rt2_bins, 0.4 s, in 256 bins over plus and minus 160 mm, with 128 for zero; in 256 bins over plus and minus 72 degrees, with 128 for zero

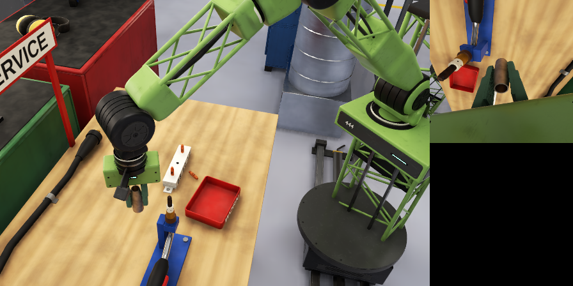R 996 -26 149, 0 0 -100, 92 -39 0, 24. Camera 1187 523 841, -44 -61 -66, -83 56 4

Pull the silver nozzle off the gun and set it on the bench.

0 147 107 65 128 128 128 255
